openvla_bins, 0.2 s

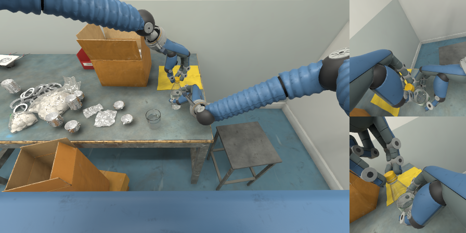R 11 -118 916, -68 -1 73, 57 -64 52, 52, tips 28 34 198, 37 112 199, 6 114 199, -22 107 194. L 8 -204 809, -2 64 77, -76 48 -43, 19, tips 26 -52 197, 42 -99 200, 10 -95 199, -18 -69 90. Camera 712, 0 -64 -76

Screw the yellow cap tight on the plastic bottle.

128 128 128 128 128 128 63 128 128 128 128 128 128 128 128 128 128 128 128 128 128 128 127 150 155 6 128 128 128 128 128 128 128 128 128 128 128 128
